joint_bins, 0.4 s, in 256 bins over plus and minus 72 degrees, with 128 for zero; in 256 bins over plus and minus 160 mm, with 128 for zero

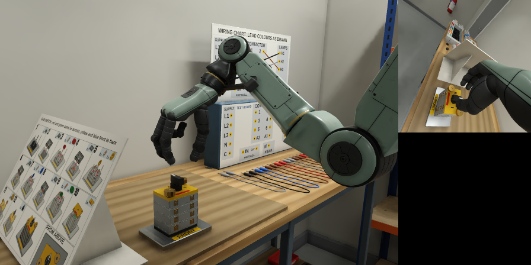R joints -19 20 107 38 -106 -57, 517 282 210, 7 4 -100, -3 100 4, 40, tips 19 27 149, 30 86 150, 8 86 150, -13 48 80. Torso joints 766. Base. Camera -158 516 399, 91 -37 -19, -37 -93 2

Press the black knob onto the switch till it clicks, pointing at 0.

125 127 143 117 124 158 161 128 117 128 128 139 128 128 139 128 128 128 128 128 128 128 128
